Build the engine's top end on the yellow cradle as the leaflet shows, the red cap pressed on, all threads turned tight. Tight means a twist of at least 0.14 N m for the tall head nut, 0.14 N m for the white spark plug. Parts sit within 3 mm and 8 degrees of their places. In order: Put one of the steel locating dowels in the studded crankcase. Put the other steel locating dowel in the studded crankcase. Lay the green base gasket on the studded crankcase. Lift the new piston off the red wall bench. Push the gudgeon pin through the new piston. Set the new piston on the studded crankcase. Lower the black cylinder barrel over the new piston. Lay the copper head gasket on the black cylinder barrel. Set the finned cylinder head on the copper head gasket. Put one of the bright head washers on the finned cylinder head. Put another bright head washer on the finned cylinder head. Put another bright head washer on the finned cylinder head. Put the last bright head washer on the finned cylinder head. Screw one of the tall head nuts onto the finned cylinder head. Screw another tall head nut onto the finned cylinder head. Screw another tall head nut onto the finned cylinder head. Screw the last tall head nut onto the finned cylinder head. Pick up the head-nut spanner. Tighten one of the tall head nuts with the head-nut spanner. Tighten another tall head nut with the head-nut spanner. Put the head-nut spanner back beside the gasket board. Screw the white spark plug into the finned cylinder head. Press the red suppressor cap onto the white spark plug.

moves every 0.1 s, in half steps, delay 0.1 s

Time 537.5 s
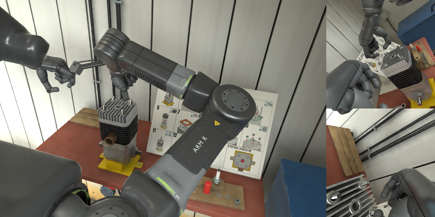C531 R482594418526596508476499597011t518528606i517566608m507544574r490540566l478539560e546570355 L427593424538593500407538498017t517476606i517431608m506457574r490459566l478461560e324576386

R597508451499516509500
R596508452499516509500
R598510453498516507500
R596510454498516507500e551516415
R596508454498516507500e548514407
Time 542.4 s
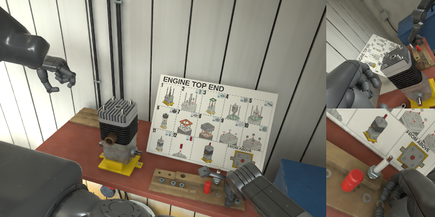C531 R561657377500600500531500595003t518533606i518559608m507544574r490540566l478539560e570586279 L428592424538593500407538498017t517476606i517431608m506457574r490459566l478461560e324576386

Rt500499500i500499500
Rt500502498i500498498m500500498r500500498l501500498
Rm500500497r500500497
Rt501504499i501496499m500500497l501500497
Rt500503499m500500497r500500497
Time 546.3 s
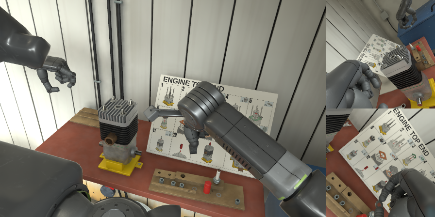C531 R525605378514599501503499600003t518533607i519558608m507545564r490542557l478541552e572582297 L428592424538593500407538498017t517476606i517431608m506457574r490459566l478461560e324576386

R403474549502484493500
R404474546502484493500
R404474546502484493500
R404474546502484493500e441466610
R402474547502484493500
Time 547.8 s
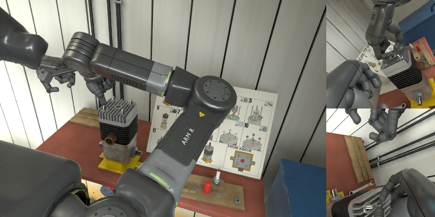C531 R462594410529595510469500595003t518533607i519558608m507545564r490542557l478541552e531566365 L427593424538593500407538498017t517476606i517431608m506457574r490459566l478461560e324576386

hold
Rt501503498i500496497r499501500
hold
hold
hold
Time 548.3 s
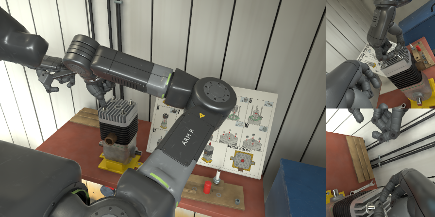C531 R462595410530595510468500595004t518533607i518558607m507545564r490542557l478541552e531567366 L427593424538593500407538498017t517476606i517431608m506457574r490459566l478461560e324576385

R503498497
R505498496
hold
hold
hold
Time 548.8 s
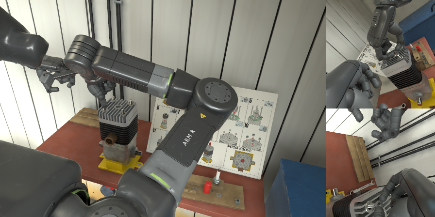C531 R462595410529595510468500595004t518533607i518558607m507545564r490542557l478541552e531567365 L427593424538593500407538498017t517476606i517431608m506457574r490459566l478461560e324576385

R501500496
R500504494
R501506496
R501506497
R502504499
R504502499
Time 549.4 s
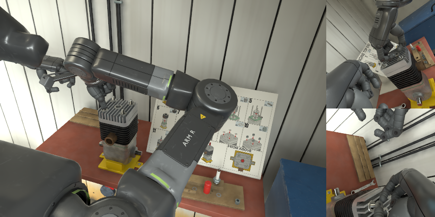C531 R462597410529595510468500595004t518533607i518558607m507545564r490542557l478541552e532568365 L427593424538593500407538498017t517476606i517431608m506457574r490459566l478461560e324576385

hold
R506498498
R504500499
R501502497
R501504497
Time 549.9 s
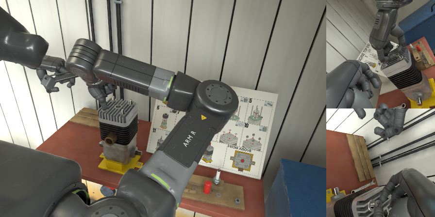C531 R463597410529595510468500595003t519533607i518558607m507545564r490542557l478541552e532568365 L427593424538593500407538498017t517476606i517431608m506457574r490459566l478461560e324576385

R501504497
hold
hold
hold
hold
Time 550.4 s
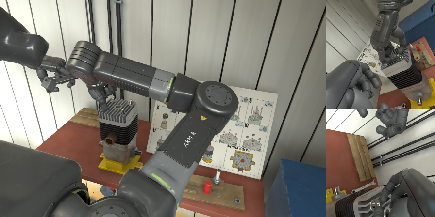C531 R463598410529595510468500595003t519533607i518558607m507545564r490542557l478541552e532569365 L427593424538593500407538498017t517476606i517431608m506457574r490459566l478461560e324576385

hold
R499498496
hold
hold
Ri501497499m500500501
Rt500502499l501500501
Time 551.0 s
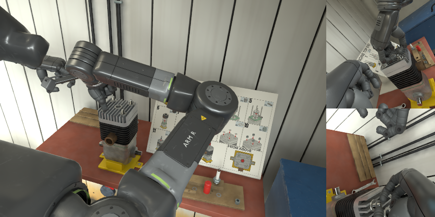C531 R463598410529595510468500595003t518533607i518558607m507545564r490542557l478541552e532569365 L427593424538593500407538498017t517476606i517431608m506457574r490459566l478461560e324576385

Rt500503499
R501500497t500504498i501495498
R501502497
R501504497l500500499
R501506497
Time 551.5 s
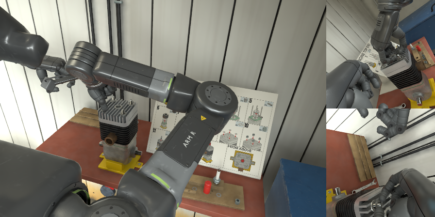C531 R462599410529595510468500595003t518533607i519558608m507545565r490543558l478541553e532569366 L427593424538593500407538498017t517476606i517431608m506457574r490459566l478461560e324576385

hold
Rt500503499i500497499
Rt500501500i500499500
Rt500499500i500501500
Rt500498500i500502500
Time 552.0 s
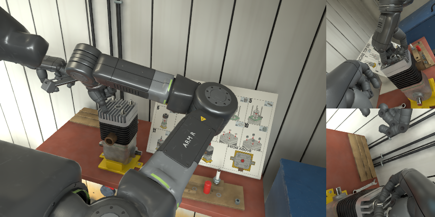C531 R462600410529595510468500595003t518533607i519558608m507545565r490542558l478541552e532569366 L427593424538593500407538498017t517476606i517431608m506457574r490459566l478461560e324576385

Rt500497500i500503500
Rt500495500i499507500m500499504r500498503l500499503
Rt500497500m500499506r500499504
Rm500500506r500500504
R501496497m500500505r500500504l501500502
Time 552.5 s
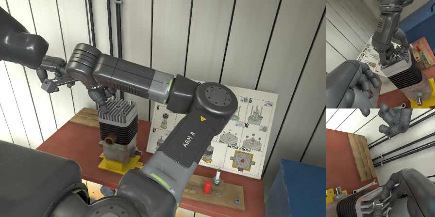C531 R462600410529595510468500595011t518528607i518565608m507544568r490541560l478540554e532569366 L427593424538593500407538498017t517476606i517431608m506457574r490459566l478461560e324576385

R501482497r500500502
R501468497m500499502r500500502l500500502
R501460497r500500502l500500502
R501462497
R501476497
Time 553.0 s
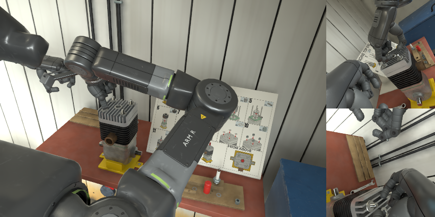C531 R462595410529595510468500595011t518528607i518566608m507543574r490541564l478540557e532567365 L427593424538593500407538498017t517476606i517431608m506457574r490459566l478461560e324576385

Rr500499501l501500501
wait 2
Rl500499501
hold
Rt500497504i498504506
Rt500487513i497516514
Rt500473517i497530516
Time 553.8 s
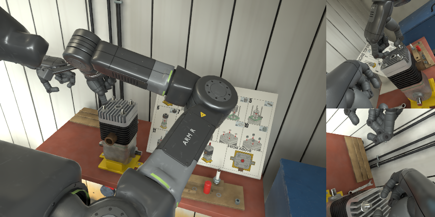C531 R462592410530595510468500595014t518526609i517569612m507543574r490540566l478539559e531565365 L427593424538593500407538498017t517476606i517431608m506457574r490459566l478461560e324576385

Rt499468512i499533508
Rt499473504
Rt498485499i501509498l501500500
hold
hold
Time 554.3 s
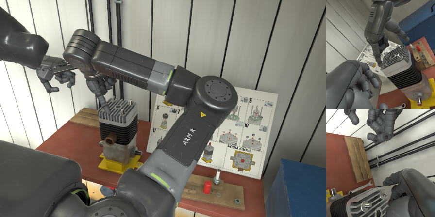C531 R462592410529595510468500595070t516489623i515605624m507543574r490540566l479539559e531565365 L427593424538593500407538498017t517476606i517431608m506457574r490459566l478461560e324576385

Rt499499500
hold
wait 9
R513496494501500502500t500506502i500490502
R526496489499498504500t500511502i500484502
R548494481498494507500t500513501i500483501
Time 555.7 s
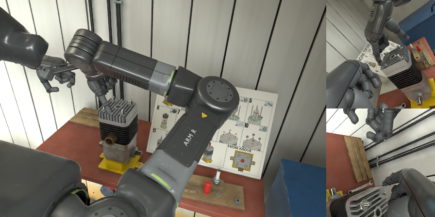C531 R464592410529595510468500595066t515491624i515600625m507543574r490540566l479539559e532566365 L427593424538593500407538498017t517476606i517431608m506457574r490459566l478461560e324576385

R571494473495490510500t500511500i500487500
R592496466494488513500t500508499i500488500e590526429
R601498463494488515500t500510499i500487500e593534415
R601508463496488514500t500512500i500488500e583544410
R598522464496490512500t500512500i500490500e575548404
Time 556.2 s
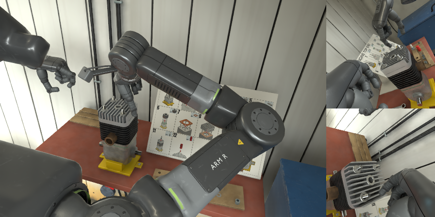C531 R484591402518598508459500591036t515508624i515577625m507543574r490540566l479539559e551572350 L427593424538593500407538498017t517476606i517431608m506457574r490459566l478461560e324576386

R590538467494492508500t500511500i500495500
R587552470494492508500t500509500i500497500
R583562471496494506500t500499500i500497500
R581568472496494506500t500503499i500492498m500500498r500500498l500500498
R579570472496494506500t500503500i499500500m499500501r501500500l500500501
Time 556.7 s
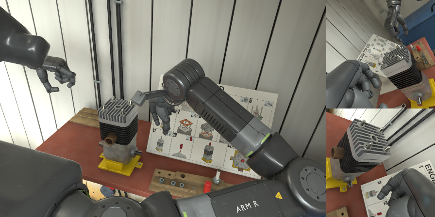C531 R507605394510599505453500588021t515520624i515568625m507543574r490540566l479539559e567585324 L428592424538593500407538498017t517476606i517431608m506457574r490459566l478461560e324576385

R579570472496494506500t500503500i500499500m499500501l500500501
R581570472498494505500t501506499i501497499m500501499r500500499l500500499
R579570472498496505500t500499500i500501500m500501500r499500501l501500500
R579570472498496505500t500501501i500503501
R577570473496494506500i499504501r500500501l500500501
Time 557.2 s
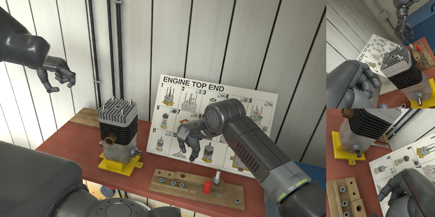C531 R528624387504600502448500586015t515524624i516566625m506544573r490540565l479539559e572590299 L428592424538593500407538498017t517476606i517431608m506457574r490459566l478461560e324576386

R570562476498494505500t500501500m500500501
R560554479498496505500
R543536485
R526522489500498500500
R511508494500498500500
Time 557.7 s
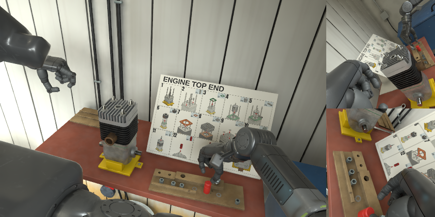C531 R544638382500600500445500584016t515525624i515569625m506544574r490540566l478539560e571589287 L428593424538593500407538498017t517476606i517431608m506457574r490459566l478461560e324576386

hold
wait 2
R497498499
R496498499
hold
R496498499
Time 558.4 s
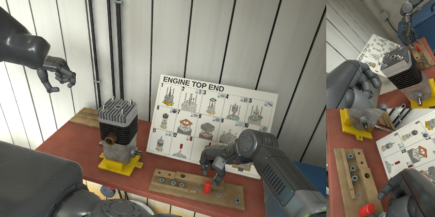C531 R544639382500600500445500583016t515525624i515569625m506544574r490540566l478539560e571589287 L428592424538593500407538498017t517476606i517431608m506457574r490459566l478461560e324576386

hold
hold
hold
R499508498
R499518498
R499526498
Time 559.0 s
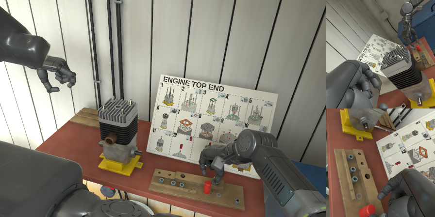C531 R544639382500600500445500583016t515525624i515569625m506544574r490540566l478539560e571589287 L428592424538593500407538498017t517476606i517431608m506457574r490459566l478461560e324576386

R498528501
R498522501
R499516498
hold
R499500498
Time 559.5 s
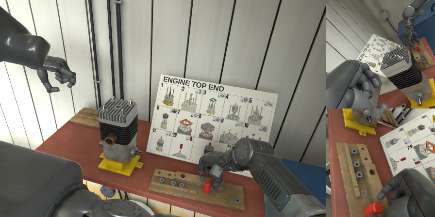C531 R544646382500600500445500583016t515525624i515569625m506544574r490540566l478539560e571591287 L428593424538593500407538498017t517476606i517431608m506457574r490459566l478461560e324576386

hold
Rt500504500i500495500
hold
Rt499504500i500495500
Rt499504500i500495500
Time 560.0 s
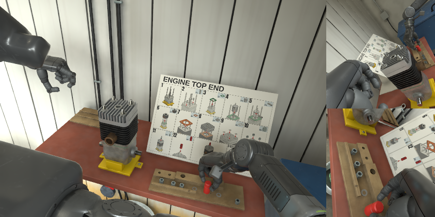C531 R544646382500600500445500583012t516527624i515565625m506544574r490540566l478539560e571591287 L428592424538593500407538498017t517476606i517431608m506457574r490459566l478461560e324576386

Ri501495500
Rt500499500i500499500
Rt501505499i501495498m500500499r500500499l500500499
Rt501511497i501490496m500500497r500500497l501500497
Rt502515496i502487496
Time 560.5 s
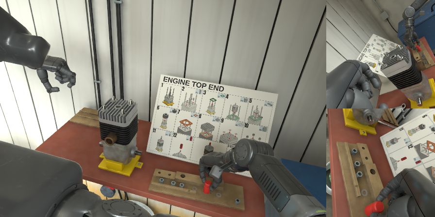C531 R544646382500600500445500583008t515529624i516561625m506544574r490540565l478539559e571591287 L428593424538593500407538498017t517476606i517431608m506457574r490459566l478461560e324576386

Ri502488496m500500497r500500497l501501497
R499496498i502487496m500500497r500500497l501500497
R499494498m500500497l500500498
R499488498m500500497r500500497l500500498
R497480499
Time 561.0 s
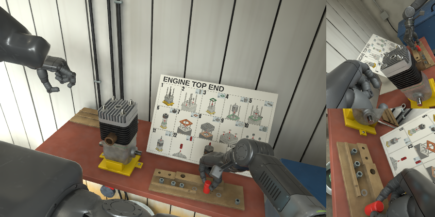C531 R544646382500600500445500583007t515530624i516561625m506544569r490540561l479539555e571590287 L428592424538593500407538498017t517476606i517431608m506457574r490459566l478461560e324576386

R497476499t501514496m500500497r500501497l500501498
R499474498
R499480498
Rm500500497r500501498l500501498
hold
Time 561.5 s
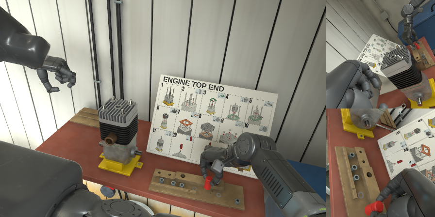C531 R544641382500600500445500583007t515530624i516561625m507544566r490541558l479540553e571590287 L428592424538593500407538498017t517476606i517431608m506457574r490459566l478461560e324576386

hold
R490496501m500501499r499502499
R479494501
R459492504498500501500
R439490506e502502525
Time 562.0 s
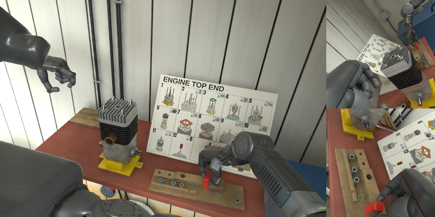C531 R541640382500600500445500583008t515530624i516561625m507545563r490543556l478541551e571590288 L428593424538593500407538498017t517476606i517431608m506457574r490459566l478461560e324576386

R419490511497500499500
R409490512497500499500
R401494513496500501500
R402498515
R402504517498500501500
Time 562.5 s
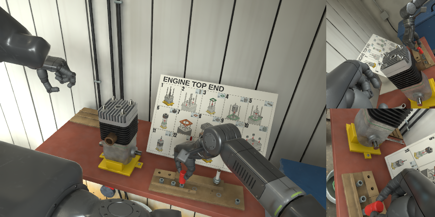C531 R519639386499600497445502583008t515530624i516561625m507545563r490543556l478541551e571595302 L428592424538593500407538498017t517476606i517431608m506457574r490459566l478461560e324576386

R402510517498500501500
R401514520
R407518519498500501500
R432524513
R462530507
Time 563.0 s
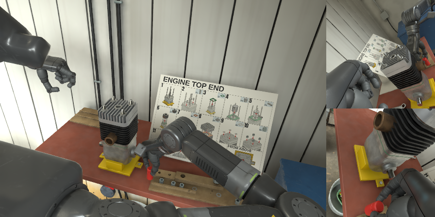C531 R496642390499600495445503583008t515530624i516561625m507545563r490543556l478541551e567602319 L428593424538593500407538498017t517476606i517431608m506457574r490459566l478461560e324576386

R485526501
R495518498
R501510497
Rt501511497i501491497
Rt500504499i500497499
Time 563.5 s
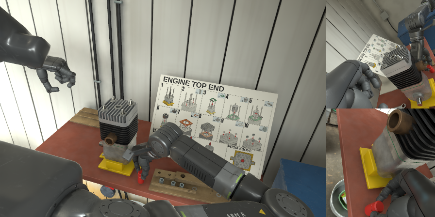C531 R491648391499600495445503583008t515530624i515561625m507545563r490543556l478541551e565606323 L427592424538593500407538498017t517476606i517431608m506457574r490459566l478461560e324576386

Rt500499500i500501500
Rt500498500i500501500
Rt500498500i500501500
Rt500498500i500502500
Rt500495500i500506500m500500502r500499501l500499501
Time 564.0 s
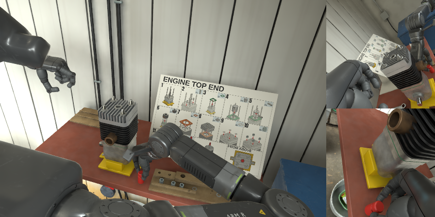C531 R491648391499600495445503583011t515528624i515563625m507545563r490543556l478541551e565606323 L427593424538593500407538498017t517476606i517431608m506457574r490459566l478461560e324576386

Ri500506500m500501504r500499502l501498503
Rt500497500m500499505r500498506l501498505
Rm500500506r500499504
R500494500m500499505r500499507
R500484500l500500502
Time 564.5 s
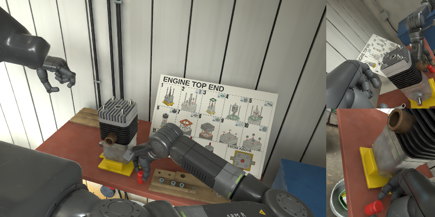C531 R491648391499600495445503583018t515524624i515569625m507545568r490541561l479539555e565606323 L427593424538593500407538498017t517476606i517431608m506457574r490459566l478461560e324576386

R499472498m500500502e502482506
R499464498m500500502r500500502l500500502
R501466497
R501478497l501500502
Rm499499501
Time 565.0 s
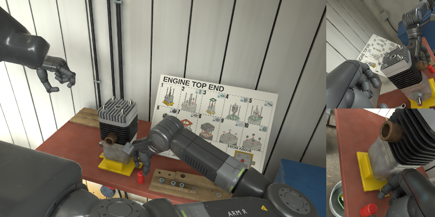C531 R491642391499600495445503583019t515523624i515569625m507544573r490540566l478539558e565602324 L427593424538593500407538498017t517476606i517431608m506457574r490459566l478461560e324576386

hold
Rm500499501
Rm500500501
hold
hold
R502498499
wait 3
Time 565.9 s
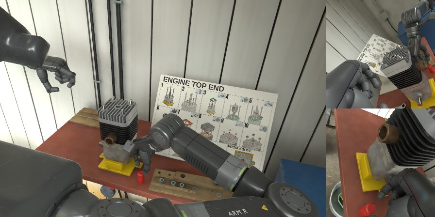C531 R492641392499600495445503583018t515523624i516569625m506544574r490540566l479539559e565602324 L427593424538593500407538498017t517476606i517431608m506457574r490459566l478461560e324576386

R509498495500498500500t501503500i500498500
R521498488499498503500t501507499i501493499m500500498r500500498l500500499
R542498481498496505500t500502500i500498500m500500499r500500499l500500501
R561498475498492507500t500499500i499502500m500500501r500499500l500500501
R582498469496490508500m500500501r500500501l500500501
R594498467494488508500i499502500m500500501
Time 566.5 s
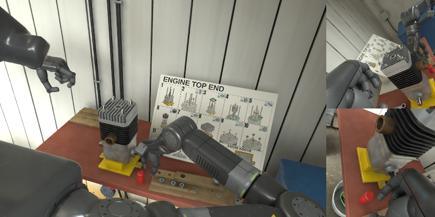C531 R500641388496600494442503581013t515527624i516567625m506543573r490540565l479539560e568600314 L427593424538593500407538498017t517476606i517431608m506457574r490459566l478461560e324576386

R599498474495488510500
R600498484495488510500
R600498495493488509500
R601496505493488509500
R600498514494488508500
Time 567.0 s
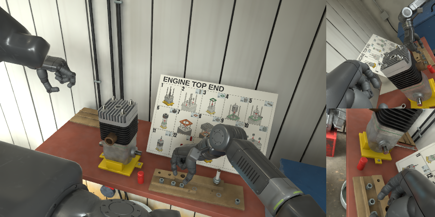C531 R525641383489599488434501575016t515525624i515569625m506543574r490540566l478539560e571595299 L428592424538593500407538498017t517476606i517431608m506457574r490459566l478461560e324576386

R598498521496490508500e498504530
R590498522496490506500e497504539
R574498519495492504500
R550498510497494503500
R532496506
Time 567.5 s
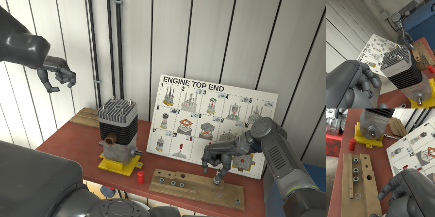C531 R550641388482597482427499568016t515525624i515569625m506543574r490540566l478539560e570597307 L428593424538593500407538498017t517476606i517431608m506457574r490459566l478461560e324576386

R513498502500498500500
hold
hold
hold
hold
R498506501
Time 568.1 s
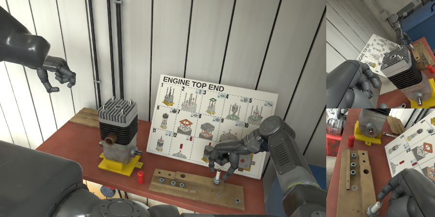C531 R553641389482597481426499567016t515525624i515569625m506543574r490540566l478539560e570597308 L428592424538593500407538498017t517476606i517431608m506457574r490459566l478461560e324576385

R498516501
R498526501499502498500
R499528498
R499524498
R499516498
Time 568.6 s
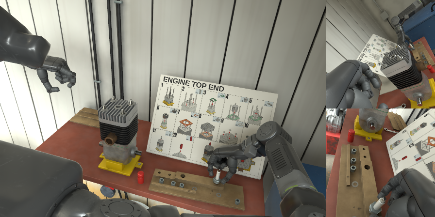C531 R553647389483597481426500568016t515525624i515569625m506543574r490540566l478539560e570599308 L428593424538593500407538498017t517476606i517431608m506457574r490459566l478461560e324576385

hold
hold
Rt500502500i500498500
Rt500505500i500496500
Ri500496500
Rt500504500i500495500
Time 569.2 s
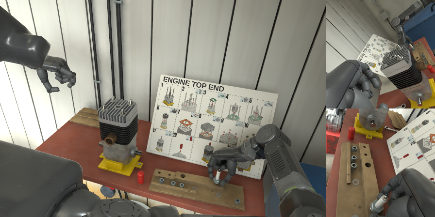C531 R553648389483597481426500568011t515529624i515566625m506543574r490540566l478539560e570599308 L428592424538593500407538498017t517476606i517431608m506457574r490459566l478461560e324576385

Rt500503500i500495500
Rt500503500i501495500
Rt500502499i500497499
Rt500508498i501493498m500500498r500500498l501500498
Rt501513496i502488496m500500497r500500497l501500497
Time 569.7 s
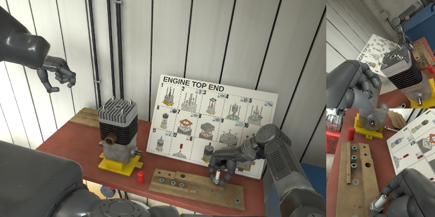C531 R553648389483597481426500568008t515530624i515563626m506543574r490540566l478539560e570599308 L428592424538593500407538498017t517476606i517431608m506457574r490459566l478461560e324576385

Rt501514496i502487496m500500497r500500497
Rt501514496i502486496m500500497r500500497l501500497
R497494499m500500497r500500497
R497490499m500500497r500500497l501500498
R499484498t502514496m500500497r500500497l500500498
